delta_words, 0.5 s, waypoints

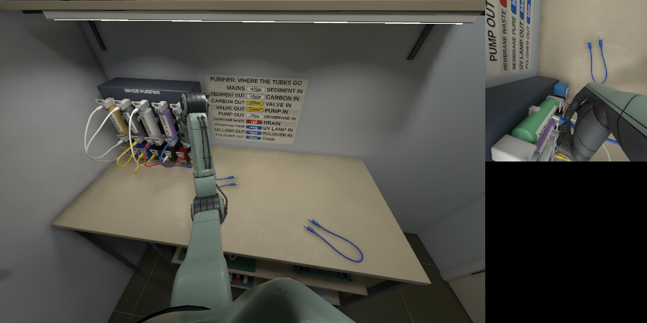R -274 409 660, -74 28 61, 30 95 -8, 0, tips 23 42 128, 25 67 131, 8 54 76, -14 51 68. Base. Head -54 43. Camera 690, 0 68 73, 100 0 0

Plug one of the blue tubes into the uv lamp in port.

R left 114 up 51 near 15 tipnear 4 ccw 10 tipleft 12t505527482i505475482m500501500r500500500 B500500500
